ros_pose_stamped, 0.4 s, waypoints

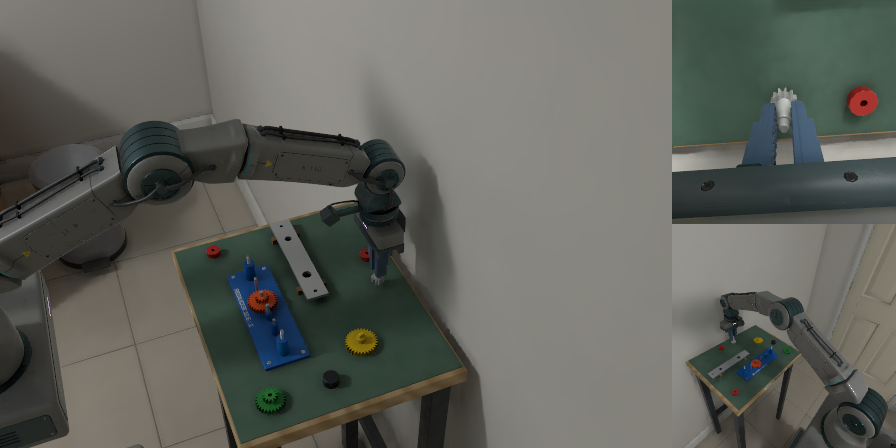R 743 -54 50, 1 0 -100, 0 100 0, 11. Base. Camera 333 -948 1014, 26 70 -66, 93 -37 -2
pose: {position: {x: 0.7431, y: -0.0543, z: 0.0499}, orientation: {x: -0.002, y: 1.000, z: -0.002, w: 0.005}}
gripper: {position: 0.0112}
base: {forward: 0.0000, left: 0.0000, turn_left: 0.000}

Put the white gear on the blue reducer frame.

pose: {position: {x: 0.6817, y: -0.0362, z: 0.0944}, orientation: {x: -0.001, y: 1.000, z: -0.002, w: 0.005}}
gripper: {position: 0.0000}
base: {forward: 0.0001, left: 0.0000, turn_left: 0.000}
